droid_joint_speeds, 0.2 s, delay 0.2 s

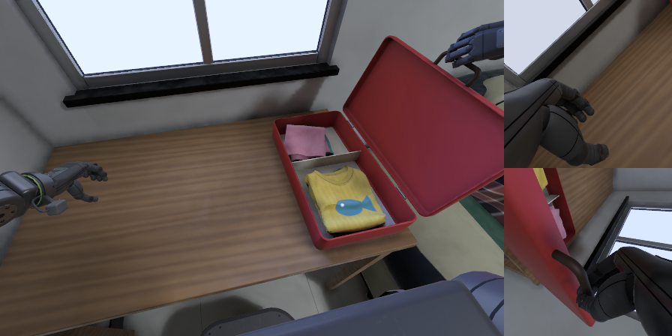R joints 123 83 -108 64 124 -72 -118, 518 -585 369, 67 -26 -70, 21 97 -16, 0, tips 13 36 102, 18 43 103, 4 52 106, -10 51 102, -23 47 92. L joints 29 79 -41 123 54 -42 37, 485 282 174, 15 -13 -98, -95 25 -18, 39, tips 12 -13 105, 18 -65 105, 3 -65 106, -11 -65 102, -23 -67 92. Torso joints 716. Base. Head -12 52. Camera 126 -17 619, 60 -13 -79, -21 -98 0

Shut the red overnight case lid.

[0.03, 0.10, 0.10, 0.69, -0.34, 0.14, 0.57, 1.00, 0.000, 0.000, 0.000, 0.000, 0.000, 0.000, 0.000, 0.000, 0.000, 0.000, 0.000, 0.000, 0.000, 0.000, 0.000, 0.00, 0.00, 0.00, 0.00, 0.00, 0.00, 0.00, 0.51, 0.000, 0.000, 0.000, 0.000, 0.000, 0.000, 0.000, 0.000, 0.000, 0.000, 0.000, 0.000, 0.000, 0.000, 0.000, 0.000, 0.000, 0.000, 0.00, 0.00, 0.00]
